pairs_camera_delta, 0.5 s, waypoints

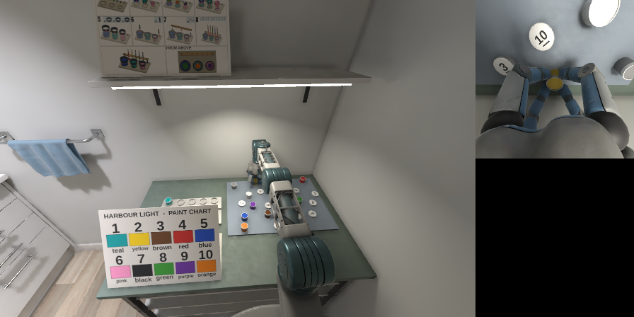R 110 134 1048, -1 76 65, -75 -43 49, 29, tips 0 -24 158, 24 0 158, 0 24 158, -24 0 158. Base. Camera 1565, 0 -81 -59

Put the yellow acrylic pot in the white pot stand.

position x=-46 y=-20 z=-42 rotation rx=+0.2 ry=-0.6 rz=-0.4 grip=-17 thumb thumb_x=+0 thumb_y=+8 thumb_z=-4 index index_x=-12 index_y=+0 index_z=-5 middle middle_x=+0 middle_y=-13 middle_z=-6 ring ring_x=+13 ring_y=+0 ring_z=-6 | base forward=+0 left=+0 turn_left=+0.0
